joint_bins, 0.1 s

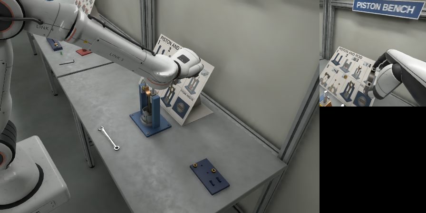R joints 16 16 112 -67 -43 92, 734 4 260, 37 43 -82, 90 5 43, 52, tips 21 16 177, 21 115 178, 9 64 89, -15 61 79, -31 59 72. Torso joints 530. Base. Camera 127 -633 778, 49 62 -62, 78 -62 0

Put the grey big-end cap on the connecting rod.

129 131 120 113 116 143 69 128 128 128 128 128 128 128 128 128 128 128 128 128 128 128 128 128 128 128
